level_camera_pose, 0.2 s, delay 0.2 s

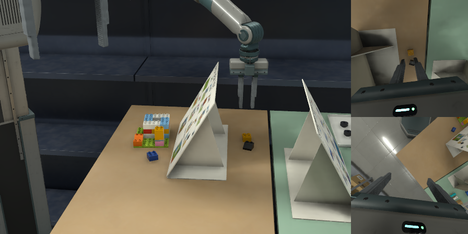R -207 228 865, 0 100 0, 83 0 56, 128. L 242 637 1544, -1 100 -1, 100 1 -3, 31. Base. Camera 1604, -1 40 91, 100 2 0
R448557466500600500583500556128 L560659636499600499600501497031 B500500500

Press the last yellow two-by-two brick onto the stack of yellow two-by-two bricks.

L562683637500600500600500497031
